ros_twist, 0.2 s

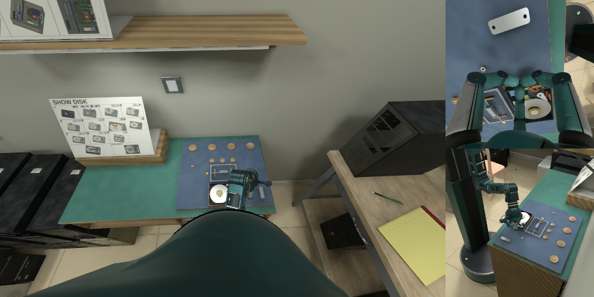R 413 -62 914, 0 0 -100, -80 59 0, 4, tips 0 -11 136, 9 5 137, -9 5 136. Base. Head 7 54. Camera 103 9 1673, 58 7 -81, 12 -99 0

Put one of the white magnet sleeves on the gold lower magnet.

twist: {linear: {x: -0.098, y: 0.073, z: -0.004}, angular: {x: -0.03, y: -0.02, z: 0.59}}
gripper: {position: 0.000}
thumb: {thumb_x: 0.000, thumb_y: 0.000, thumb_z: 0.000}
index: {index_x: 0.000, index_y: 0.000, index_z: 0.000}
middle: {middle_x: 0.000, middle_y: 0.000, middle_z: 0.000}
cmd_vel: {linear: {x: 0.000, y: 0.000}, angular: {z: 0.00}}
head: {pan: 0.00, tilt: 0.00}
